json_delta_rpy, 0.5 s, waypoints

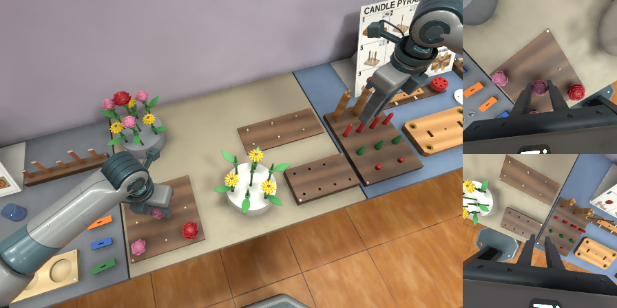R 592 -343 247, 1 0 -100, 31 -95 0, 26. L 580 235 47, 0 -1 -100, -44 -90 1, 40. Base. Camera 298 90 793, 47 -12 -88, -29 -96 -2

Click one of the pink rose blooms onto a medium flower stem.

{"right": {"position": {"x": 0.0, "y": -0.5, "z": -0.1}}, "left": {"position": {"x": 0.9, "y": -127.6, "z": 129.5}, "rotation": {"roll": 0.3, "pitch": 0.0, "yaw": -1.6}, "grip": 0.25}}
